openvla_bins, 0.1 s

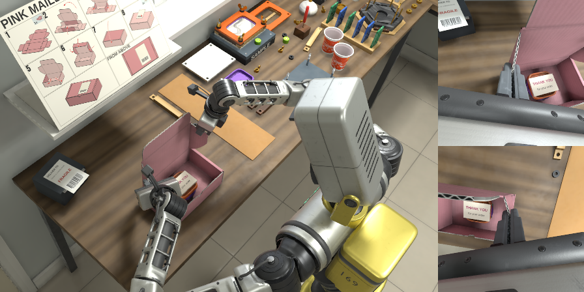R -56 -48 1425, -36 46 81, 33 -75 57, 2. L -201 105 1318, -41 -21 89, 89 -31 34, 2. Base. Camera 1303, 8 -59 -80

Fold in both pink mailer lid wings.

129 134 126 131 136 153 2 134 130 130 139 110 114 0 128 128 128
